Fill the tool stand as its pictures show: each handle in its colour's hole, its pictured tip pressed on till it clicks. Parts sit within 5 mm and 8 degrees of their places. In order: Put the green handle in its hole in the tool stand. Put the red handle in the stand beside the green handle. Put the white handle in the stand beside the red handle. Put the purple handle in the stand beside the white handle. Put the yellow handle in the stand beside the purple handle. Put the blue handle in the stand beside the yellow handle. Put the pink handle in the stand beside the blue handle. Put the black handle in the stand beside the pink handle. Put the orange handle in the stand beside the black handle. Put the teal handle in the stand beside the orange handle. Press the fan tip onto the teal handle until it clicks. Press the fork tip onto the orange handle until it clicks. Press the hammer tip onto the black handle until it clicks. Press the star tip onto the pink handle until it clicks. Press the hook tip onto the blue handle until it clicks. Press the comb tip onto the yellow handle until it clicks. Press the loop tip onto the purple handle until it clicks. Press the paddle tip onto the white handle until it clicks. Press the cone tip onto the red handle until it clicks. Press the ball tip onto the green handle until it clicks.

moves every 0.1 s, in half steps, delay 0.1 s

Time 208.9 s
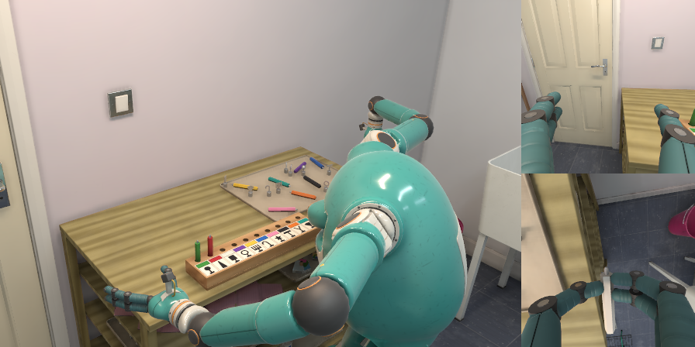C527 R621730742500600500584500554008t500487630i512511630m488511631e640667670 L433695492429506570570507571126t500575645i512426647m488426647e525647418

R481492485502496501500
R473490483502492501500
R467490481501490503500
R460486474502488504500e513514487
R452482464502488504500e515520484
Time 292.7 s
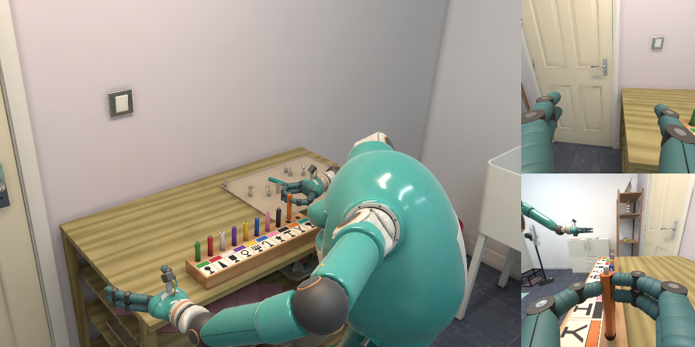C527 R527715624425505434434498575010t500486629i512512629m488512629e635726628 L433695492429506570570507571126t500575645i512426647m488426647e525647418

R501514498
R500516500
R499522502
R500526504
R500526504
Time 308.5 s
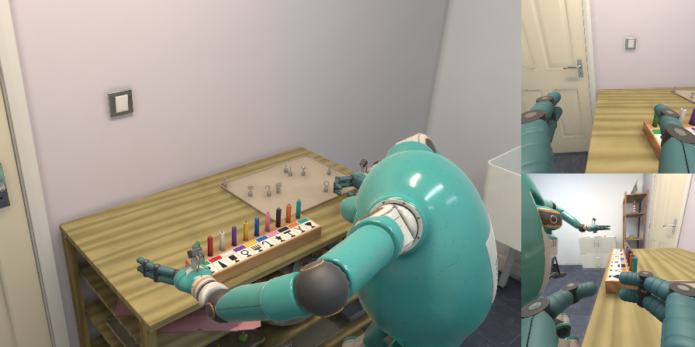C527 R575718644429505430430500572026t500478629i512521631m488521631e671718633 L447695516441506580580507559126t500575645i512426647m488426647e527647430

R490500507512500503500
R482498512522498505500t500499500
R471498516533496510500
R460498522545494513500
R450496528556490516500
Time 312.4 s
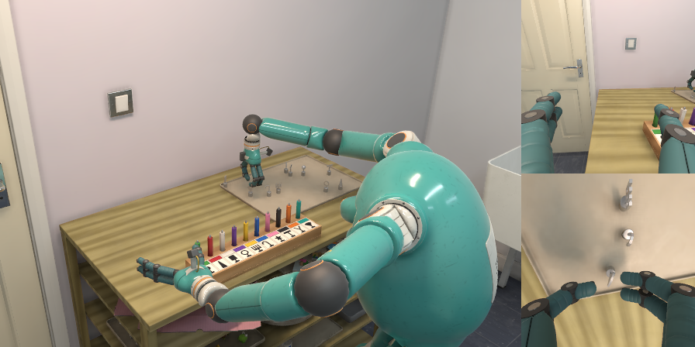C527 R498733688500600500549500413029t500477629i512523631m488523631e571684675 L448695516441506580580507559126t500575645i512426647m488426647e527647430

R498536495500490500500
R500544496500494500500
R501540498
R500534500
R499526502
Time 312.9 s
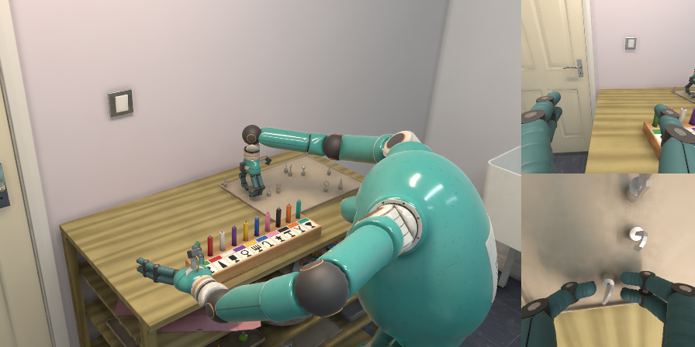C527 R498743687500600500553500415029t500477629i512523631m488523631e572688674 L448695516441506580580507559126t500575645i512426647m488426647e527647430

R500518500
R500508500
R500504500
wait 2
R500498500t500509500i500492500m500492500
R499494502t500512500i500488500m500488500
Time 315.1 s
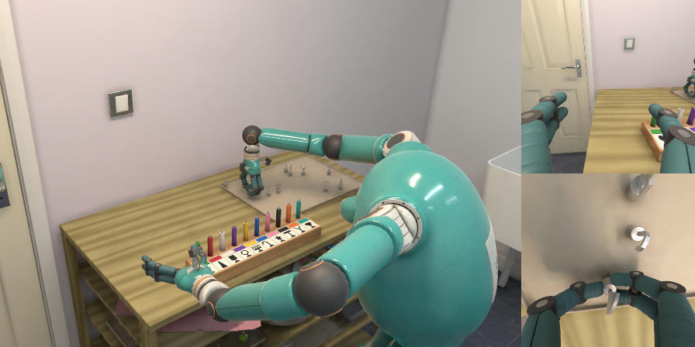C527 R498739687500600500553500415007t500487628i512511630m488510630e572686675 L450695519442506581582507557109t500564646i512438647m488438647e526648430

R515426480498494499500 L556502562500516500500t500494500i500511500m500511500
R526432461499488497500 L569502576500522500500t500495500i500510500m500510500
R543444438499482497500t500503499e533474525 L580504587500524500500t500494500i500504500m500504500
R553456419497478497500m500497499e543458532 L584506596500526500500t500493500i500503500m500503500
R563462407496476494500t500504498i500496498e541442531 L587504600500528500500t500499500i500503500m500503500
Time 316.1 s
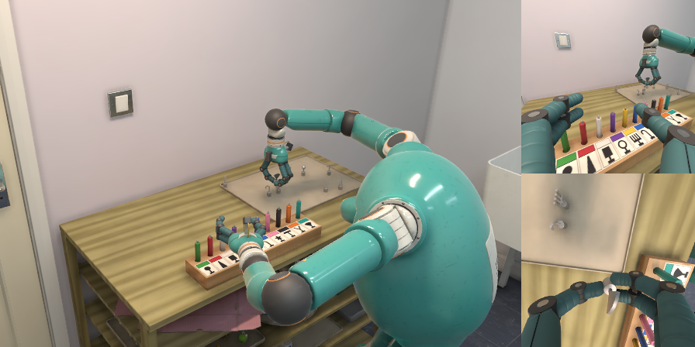C527 R522714650505600498579495440006t500487629i512511631m488510630e585668685 L493698566483505598598507517071t500545646i512457647m488457647e508664444

R557502411493476495500 L589504600500526500500e441538583
R548502425495480496500 L585506599500528500500t500502500e443530595
R534500447496486498500 L580504592499526502500e450522598
R520500469496492498500 L573504582497522501500
R508500486 L560504568498518499500
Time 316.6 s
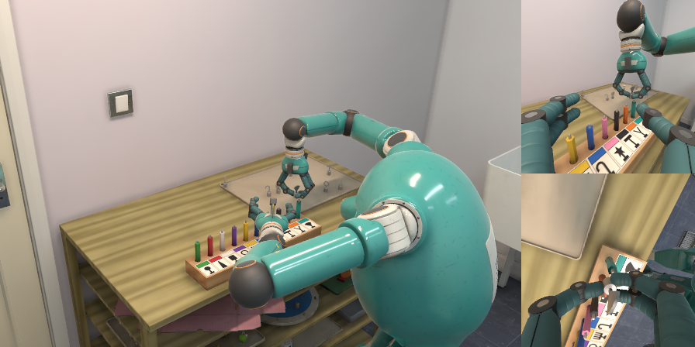C527 R535714630508600496589492455006t500487629i512511631m488510630e583669684 L516699593507505600599507492079t500549646i512453647m488453647e494672469

R502500495498498499500 L547502551500514500500
L531502533500510500500
L517500521
L507500510500502500500
hold
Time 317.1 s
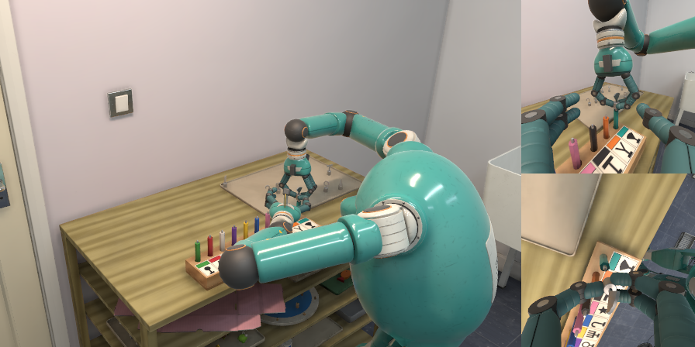C527 R535714629508600495590491457006t500487629i512511631m488510630e583669684 L526700604517505598598507482079t500549646i512453647m488453647e491673480

hold
hold
hold
R502502510501504498500 L499502517
R504504517501508498500 L498504539
R505506519501510498500 L499508563
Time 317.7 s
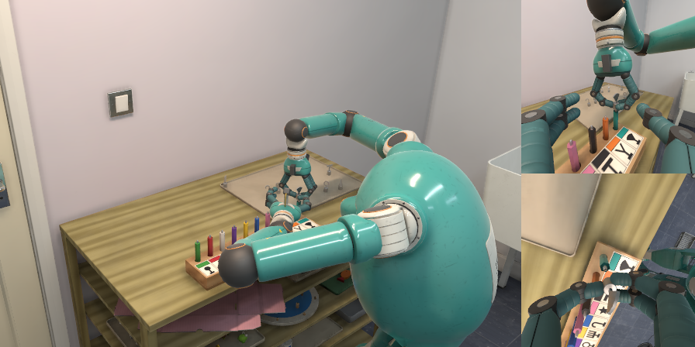C527 R536714630509599496589490455006t500487629i512511631m488510630e584669684 L526700606517505598598507482079t500549646i512452647m488452647e490674484

R504506515501508498500t500503499i500495497 L497510582
R501508507 L497510591
R498510504 L497510586
R500510500 L496508568
R502508501 L497506547
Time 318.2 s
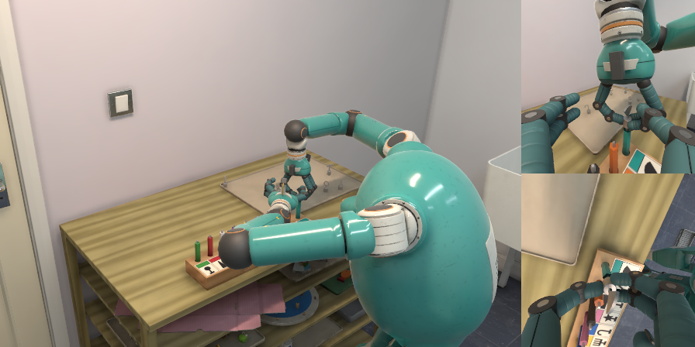C527 R536716633510599496586489451006t500487629i512510630m488510630e586670685 L525703628518505598598507482079t500549646i512452647m488452647e490677506

L499504522
R500504500 L499502506
hold
hold
R502504501502500501500 L501498518
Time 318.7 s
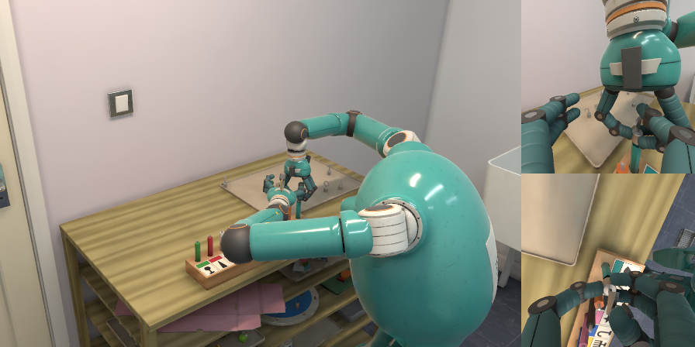C527 R536717633510599496586489451006t500487629i512510630m488510630e586670685 L525703633517505598598507482079t500549646i512452647m488452647e491678508

L499498537
L499500543
R500504500503500499500 L497504536
L497508521
R500504500 L498512505
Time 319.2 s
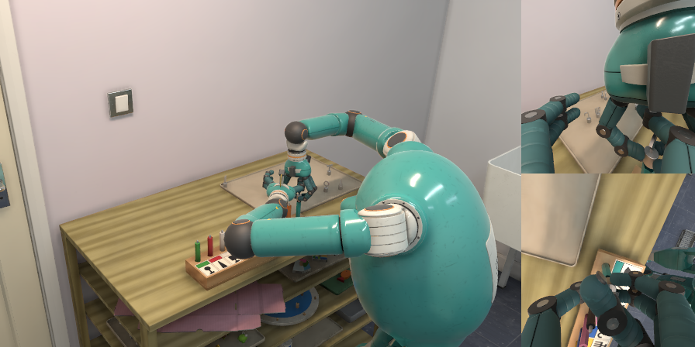C527 R536717633509600497586491451006t500487629i512510630m488510630e586670685 L525704642518506598598507482079t500549646i512452647m488452647e493680516

R502506501 L500514500
R501510503 L500518500
R501512503 L499524497
R501512503 L499530497
R501510503500500500500 L499528497
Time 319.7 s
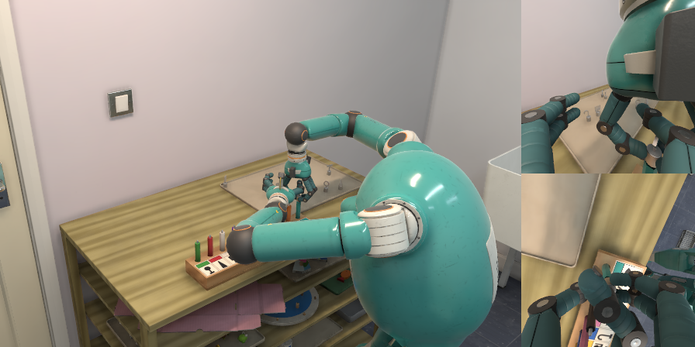C527 R536718633509600497586491451006t500487629i512510630m488510630e586670685 L525707641517505598598505482079t500549646i512452647m488452647e494684515

hold
L499512497
R499504502 L499502497
R500502500 L500492500
R500500500 L500484500
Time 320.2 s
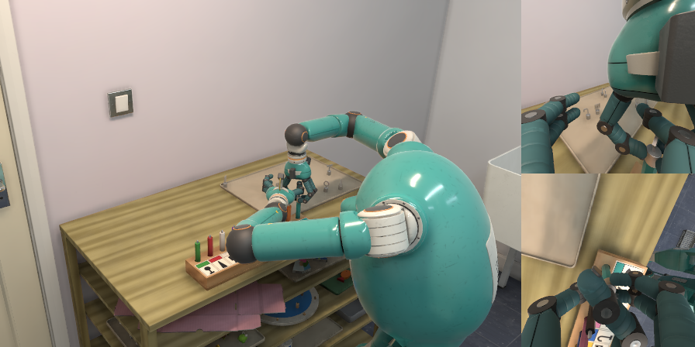C527 R536719633509600497586491450006t500487629i512510630m488510630e586671685 L524707642517506598598505482079t500549646i512452647m488452647e493682516

L500486500
hold
hold
hold
Rt500503499i500496498m500497499 L503498484
R500502500t500501500i500499500m500499500 L503494464
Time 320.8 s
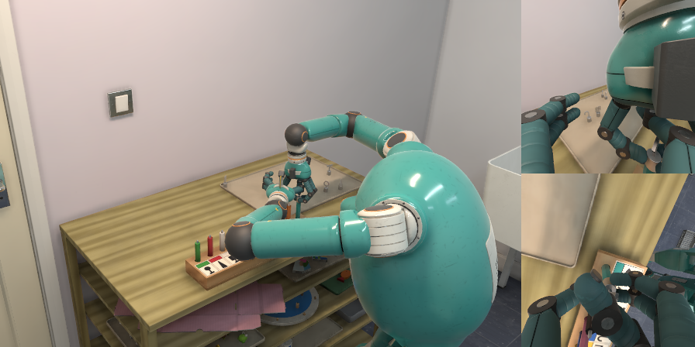C527 R536719633509600497586491451006t500487629i512510630m488510630e586670685 L525705641517505598598507482079t500549646i512452647m488452647e493681515

R501506498t500499500i500501500m500501500 L502490440
R501508498t500498500i500502500m500502500 L504488421
R503508497t500496500i500504500m500504500 L500488406
R505502498t500495500i500505500m500505500 L495488397
R503482499t500489502i500512500m500513500 L487490400
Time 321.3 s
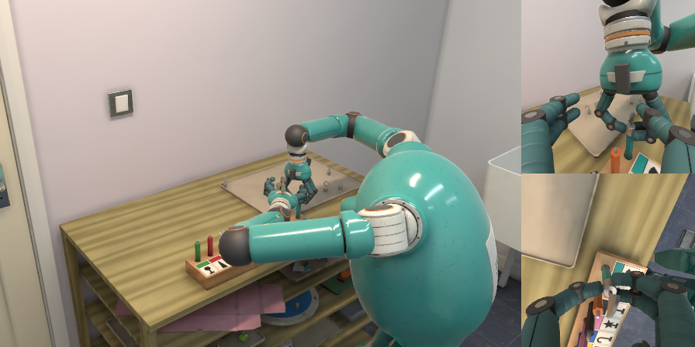C527 R537720633509600497586491451012t500484629i512513630m488513630e586671685 L525702621517506598598507483079t500549646i512452647m488452647e489675494

R500462500t500491501m500511500 L479492410
R498450504500502500500e494466499 L475496428
R499448508500504500500e501450503 L476498446
R497458521500512500500e513456506 L479500463
R496474538503522499500e525472509 L485500474
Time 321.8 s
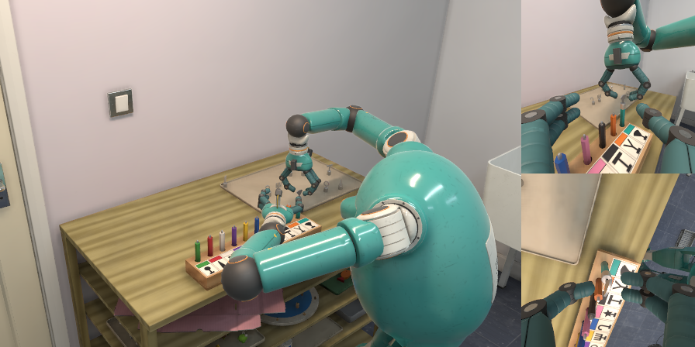C527 R537708634509600497585491448033t500474630i512524630m488524630e587662686 L519700600517506598598507482079t500549646i512452647m488452647e495680471

R498490558504534500500 L492502488
R499498576504546502500
R502502595504558502500 L502500501
R503500606506564501500
R503500613506568501500
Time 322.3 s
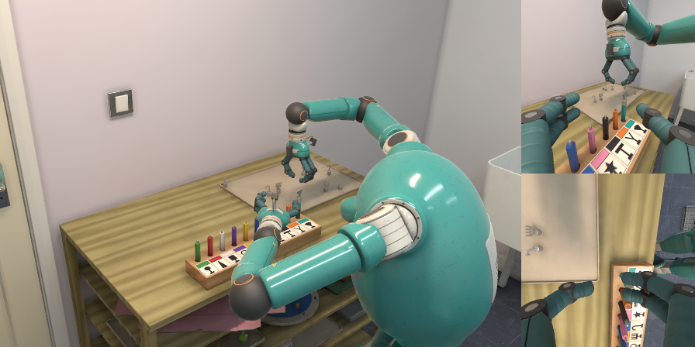C527 R537706654507600497557494418033t500474630i512524630m488525630e601656689 L518700598517506598598507482079t500549646i512452647m488452647e497684468

R501504616505570502500
R500512618505572502500
R501520616505572502500
R501534616505572502500
R499544616505570502500
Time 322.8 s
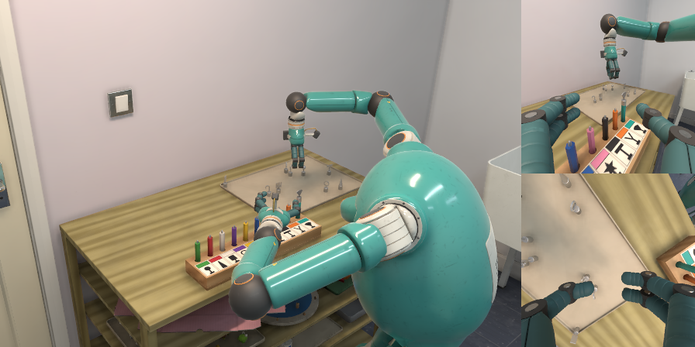C527 R538709686504600498493498400033t500474630i512524630m488525630e611653689 L518700598517506598598507482079t500549646i512452647m488452647e497684468

R500550618505570502500
R501552616504570502500
R500552609503566503500
R500550600503560503500
R501548583504550502500
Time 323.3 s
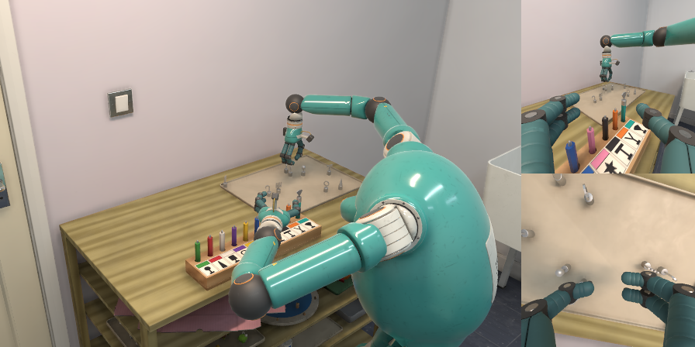C527 R538723717501600499434500425033t500474630i512524630m488525630e606661689 L518700598517506598598507482079t500549646i512452647m488452647e497684468

R499544563504540502500
R498532540504526502500
R498520523502516501500
R499508513
R498502504
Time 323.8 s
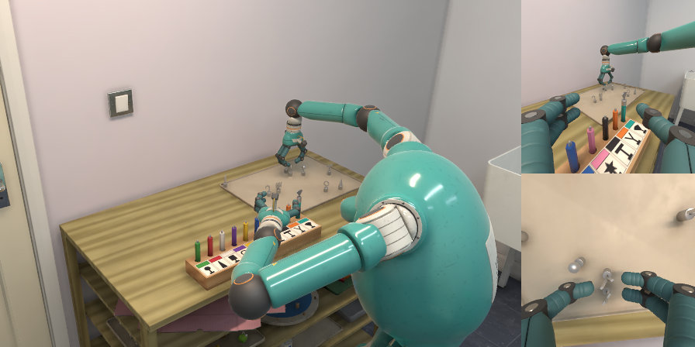C527 R539732730500600500415500447033t500474630i512524630m488525630e600667689 L518700598517506598598507482079t500549646i512452647m488452647e497684468

hold
hold
R500502500499496502500
R499504502499490502500
R499504502500482500500
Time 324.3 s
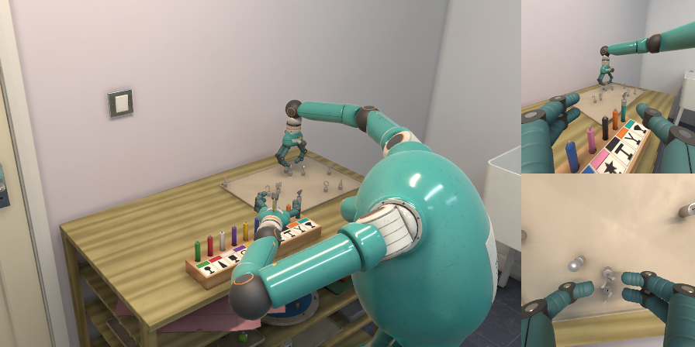C527 R539732731499600500417499445033t500474630i512524630m488525630e600667689 L518700598517506598598507482079t500549646i512452647m488452647e497684468

R497506501501478498500
R497512501500476500500
R499522502500478500500
R499534502500484500500
R500542500500492500500
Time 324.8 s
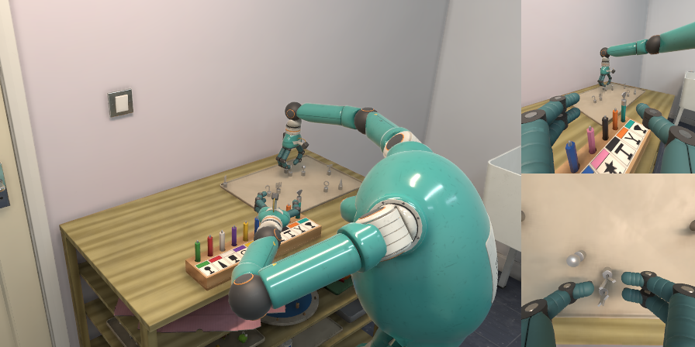C527 R538736731500600500429500430033t500474630i512524630m488525630e599670688 L518700598517506598598507482079t500549646i512452647m488452647e497684468

R500542500
R500534500
R500526500
R502518501
R500510500
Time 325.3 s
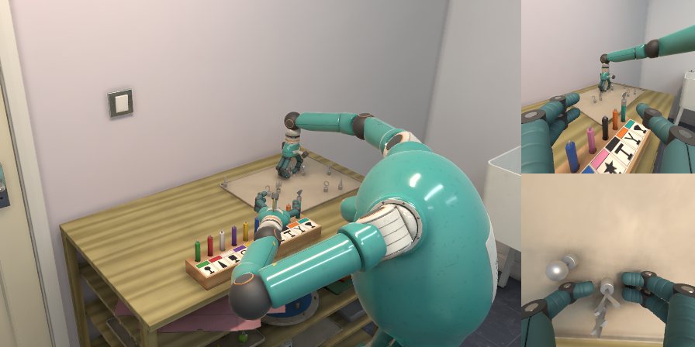C527 R538745731500600500430500428033t500474629i512524630m488525630e598674687 L518700598517506598598507482079t500549646i512452647m488452647e497684468

R500506500500498500500
Ri500501501
Rm500500501
Rt500506501i500497501m500496501 L499500502
R499500502t500512501i500489501m500489501
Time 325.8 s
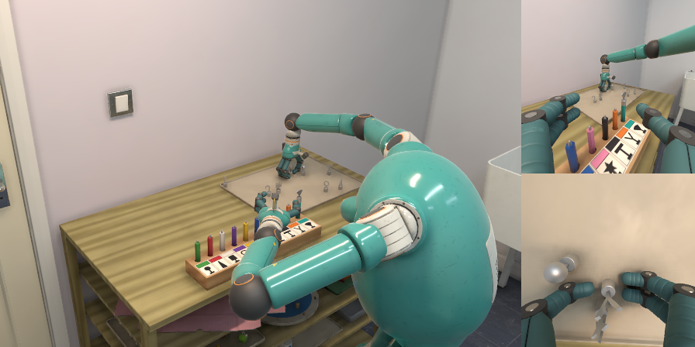C527 R538745731500600500431500428033t500474629i512524630m488524630e598674687 L518700598517506598598507482079t500549646i512452647m488452647e497684468

R499494502i500488500m500488500
Rt500509500i500489500m500489500e499490502
Ri500495500m500494500
Rt500496499i500499500m500499500
Rt500497498i500498498m500499498
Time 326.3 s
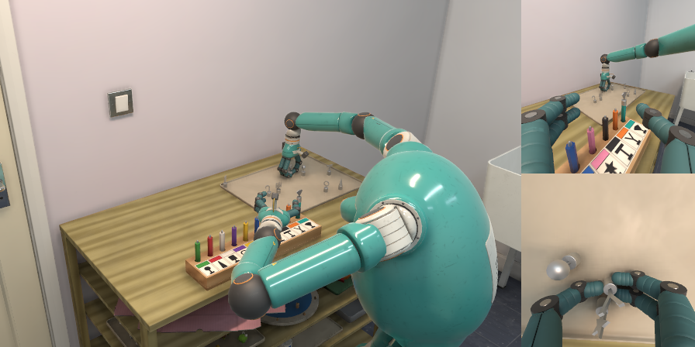C527 R538745731500600500431500428008t500487630i512513631m488511631e598672688 L518700598517506598598507482079t500549646i512452647m488452647e497684468

hold
Rt500502499i500496499m500497499
hold
hold
hold
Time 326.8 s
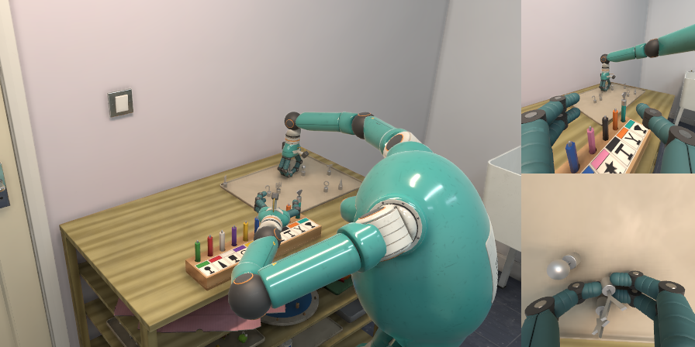C527 R538744731500600500431500428008t500485629i512510630m488509630e598672688 L518700598517506598598507482079t500549646i512452647m488452647e497684468

Rt500502500i500497499m500498500
Rt500503499
hold
Rt500504498i500496498m500498499
R500496500
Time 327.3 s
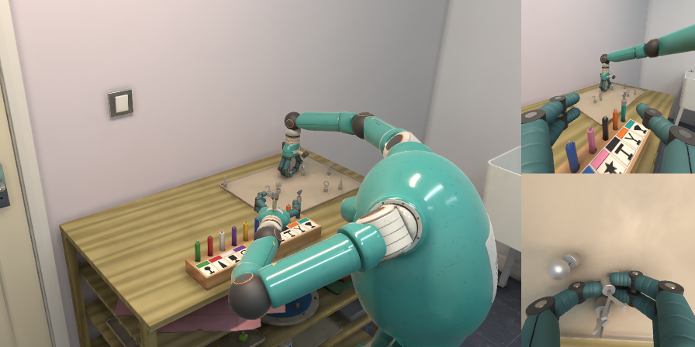C527 R538744731500600500431500428007t500485629i512510631m488508630e598672688 L518700598517506598598507482079t500549646i512452647m488452647e497684468

R499494497i500495498
R497494492t500503499
R497498488
R499500488
R498502490
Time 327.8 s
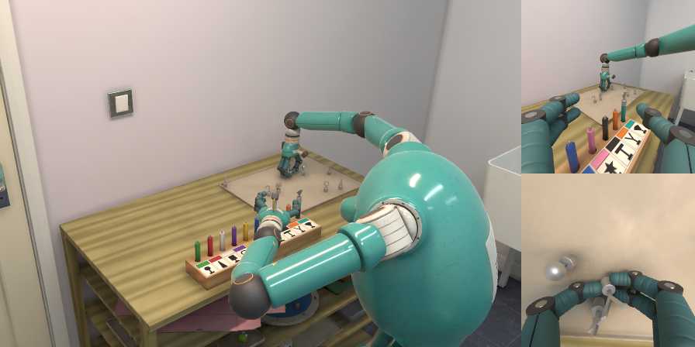C527 R538743729500600500431500427007t500485629i512510631m488508630e599672688 L518700598517506598598507482079t500549646i512452647m488452647e497684468

R498504495
R499506497m500498500
hold
hold
hold
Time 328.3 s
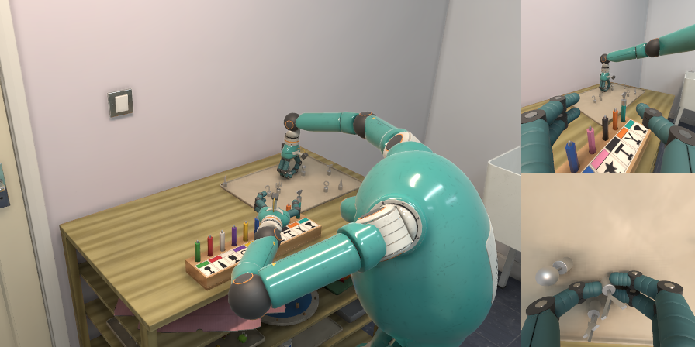C527 R537744729500600500431500428007t500485629i512510631m488508630e599672688 L518700598517506598598507482079t500549646i512452647m488452647e497684468

Rt500501500i500498499m500499500
Rt500500499i500499500m500500499
Rt500498500i500502500m500502500
Rt500497500i500503500m500503500
Rt500496500i500505500m500504500
Rt500493500i500510500m500511500
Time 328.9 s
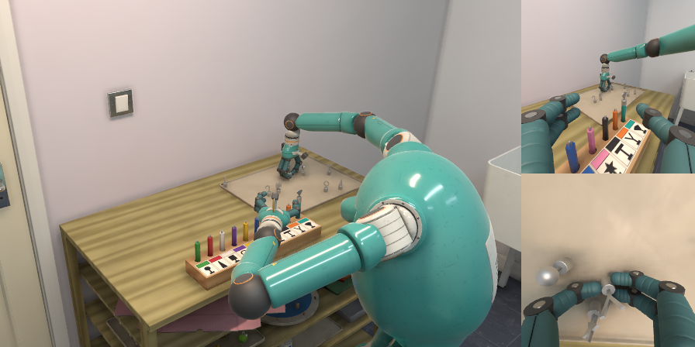C527 R537744729500600500431500428012t500482629i512512631m488510630e599672688 L518700598517506598598507482079t500549646i512452647m488452647e497684468

Rt500489501i500513499m500515500
Rt500493501
hold
Ri500503500
Rt500500499
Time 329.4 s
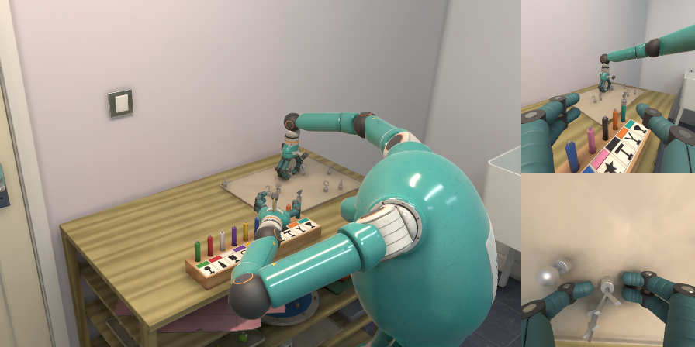C527 R537744729500600500431500428035t500473629i512525630m488525630e599672688 L518700598517506598598507482079t500549646i512452647m488452647e497684468

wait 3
R500486500t500505500i500496500m500496500
R500468500t500503500i500499500m500499500
R499452502500504500500t500503500i500497500m500497500
R502446501500508500500i500499500m500499500
R500452500500526500500t500502499i500498499m500498499
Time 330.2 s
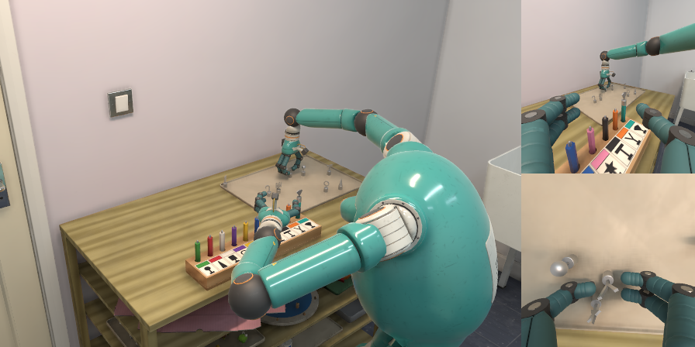C527 R537737729500600500430500429030t500476629i512523630m488523630e600668689 L518700598517506598598507482079t500549646i512452647m488452647e497684468

R500468500500548500500t500499500i500499500m500499500
R501484498500564500500t500501500i500498500m500498500
R501496498500574500500t500499500i500500501m500500501
R500504500498578499500t500502500i500498500m500498500
R498506499497574501500t500501500i500500501m500500501e496498498
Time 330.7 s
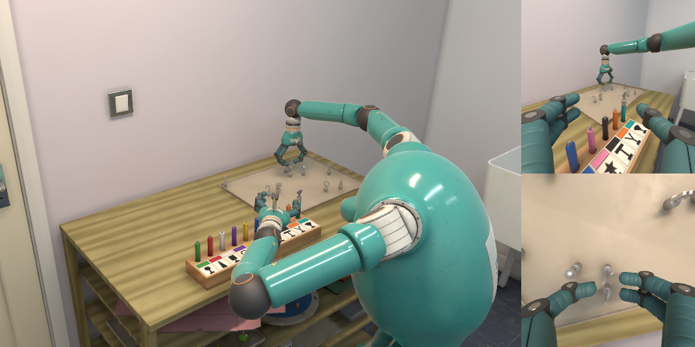C527 R538731728500600500403500475028t500477629i512521630m488521631e601666689 L518701598517506598598507482079t500549646i512452647m488452647e497684468

R498504499500558500500m500499500 Le502500501
R500502500500538500500m500501500
R501504498500520500500
R500500500
Ri500500499
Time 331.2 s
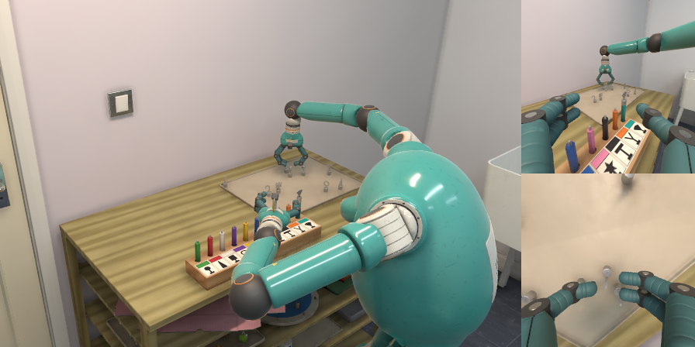C527 R537732728500600500401500513026t500478629i512521631m488521631e601666689 L518701598517506598598507482079t500549646i512452647m488452647e497684468

hold
hold
R502502501500496500500
R502506501500494500500
R503514499500492500500
R503526499500492500500
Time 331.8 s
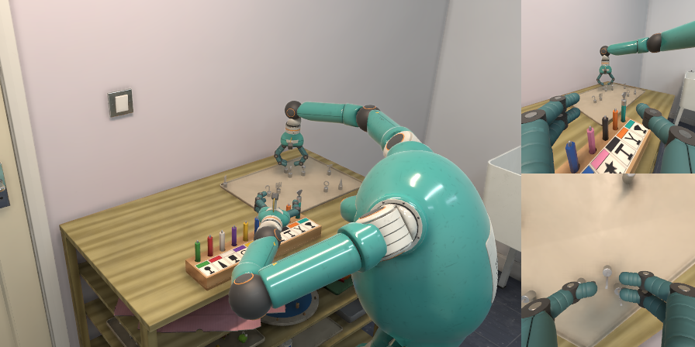C527 R538733728500600500401500511026t500478629i512521630m488522631e601666689 L518700598517506598598507482079t500549646i512452647m488452647e497684468

R502536501500494500500
R502544501500496500500
R500542500
R500534500
R500526500
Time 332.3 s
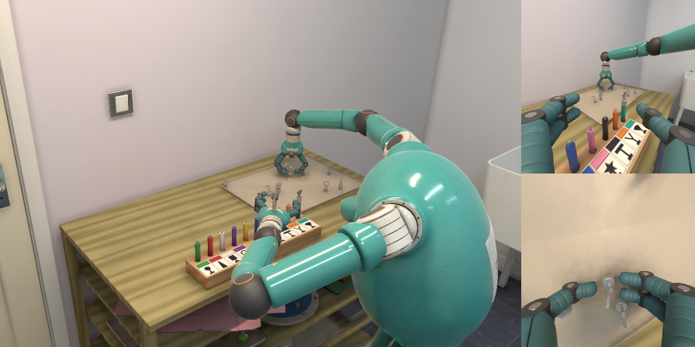C527 R538743728500600500400500507026t500478629i512521630m488522631e600671688 L518701598517506598598507482079t500549646i512452647m488452647e497684468

R500518500
hold
R500506500
Rt500499501i500500501m500500501
hold
R500504500t500503501i500497501m500496501
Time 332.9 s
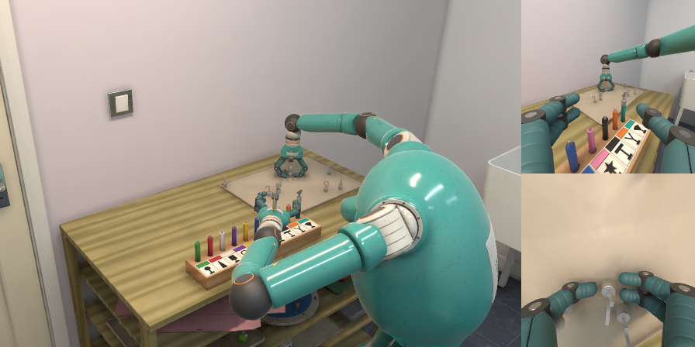C527 R538745728499600500400499507026t500478629i512521630m488521630e600672688 L518701598517506598598507482079t500549646i512452647m488452647e497684468

R500500500t500511501i500489501m500489501
R502496501t500502500i500499500m500499500
R502494501t500503498i500497498m500498498
R500496500t500504497i500497497m500497497
Rt500505498i500495498m500495498
Rt500502501i500497501m500497501
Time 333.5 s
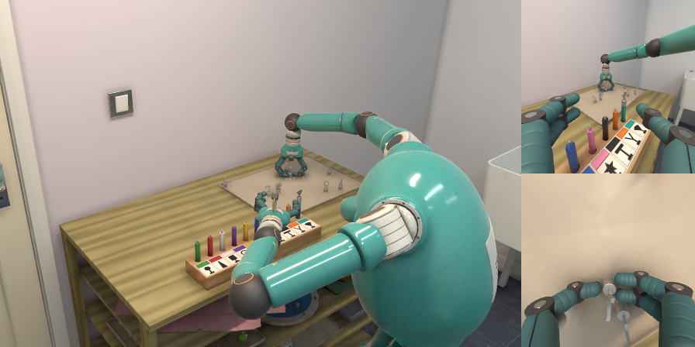C527 R538745728500600500400500507012t500486627i512514629m488515629e600672688 L518700598517506598598507482079t500549646i512452647m488452647e497684468

Rt500497502i500502502m500497502
Rt500498501i500502501m500502501
Rt500501500i500500499m500501500
Rt500503499i500498499m500500499
Rt500501501i500500501m500500501
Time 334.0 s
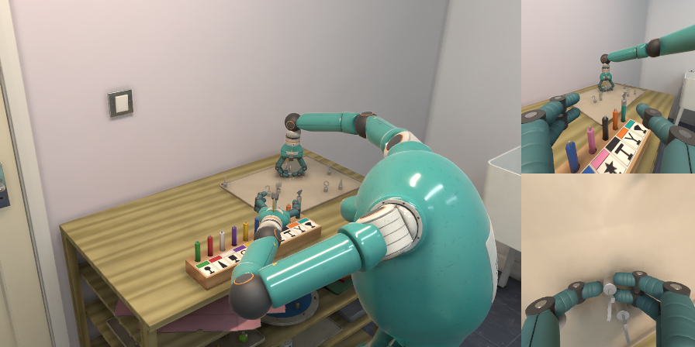C527 R538745728500600500400500507011t500486629i512514630m488513630e600672688 L518700598517506598598507482079t500549646i512452647m488452647e497684468

Ri500501501
Rt500501500i500499500m500499500
Rt500502499m500498499
hold
Rt500502499
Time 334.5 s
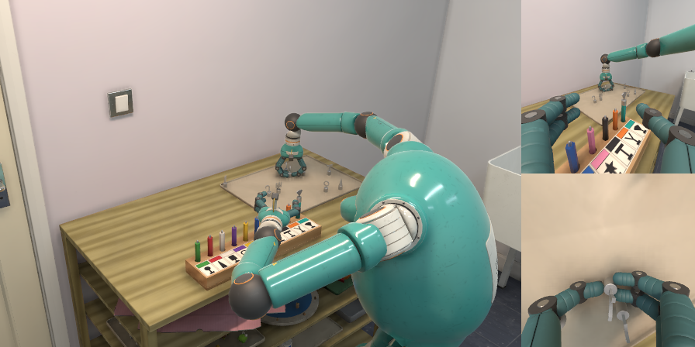C527 R538745728500600500400500507009t500487629i512514630m488512630e600672688 L518700598517506598598507482079t500549646i512452647m488452647e497684468

Ri500498499
hold
Rt500502499m500498499
Ri500498499
hold
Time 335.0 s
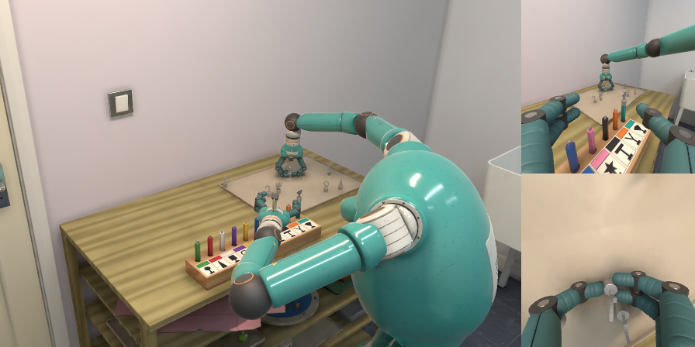C527 R538745728500600500400500507008t500488629i512513630m488512630e600672688 L518700598517506598598507482079t500549646i512452647m488452647e497684468

Rt500503499m500498499
hold
R500490500i500497499m500497499
R500474500
R500452500
R500434500t500503499i500497499
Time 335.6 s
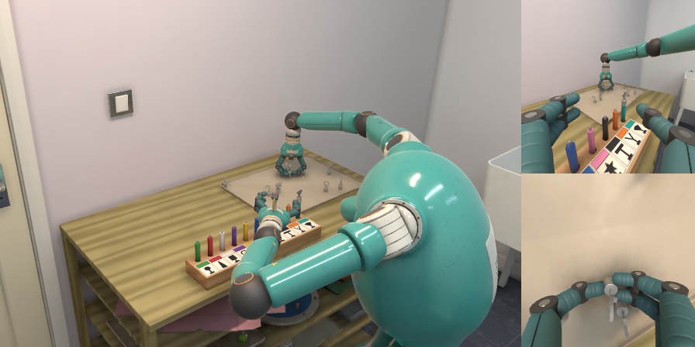C527 R538741729500600500400500507007t500488629i512513630m488511630e601669688 L518700598517506598598507482079t500549646i512452647m488452647e497684468

R499422493500496500500
R499418482500488500500m500497499
R498430464499476497500t500504498
R496446446499464497500i500496499
R491460422499448497500
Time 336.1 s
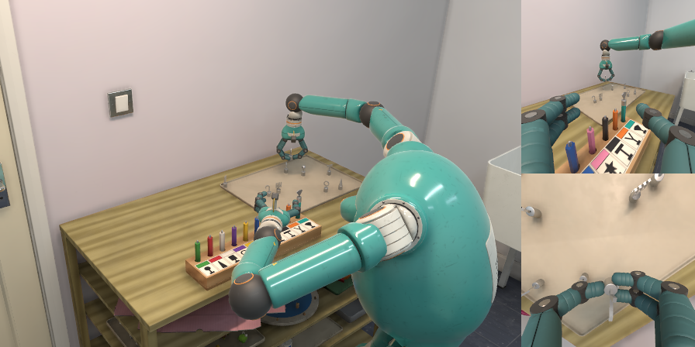C527 R537721723500600500400500493006t500488629i512513630m488511630e605661689 L518700598517506598598507482079t500549646i512452647m488452647e497684468

R490468399499434497500m500496498
R488472383496422498500t500504498i500496498
R487472376495414498500e503482499
R487474372495410496500
R487474372496408498500
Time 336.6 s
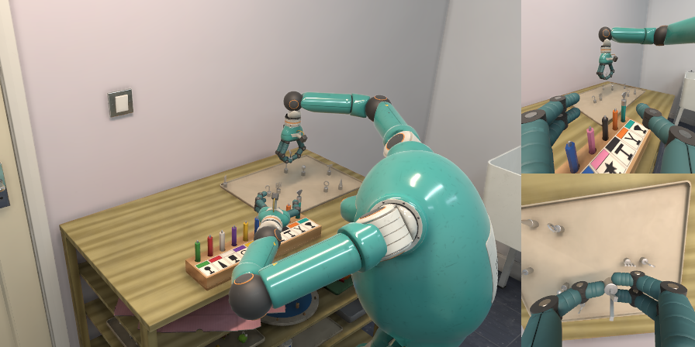C527 R534712693502600499428501431006t500488629i512512630m488511630e607656689 L518700598517506598598507482079t500549646i512452647m488452647e497684468

R486478369495408498500
R485482371493410497500
R484488373492410499500
R484494373494408499500
R486498374494408499500
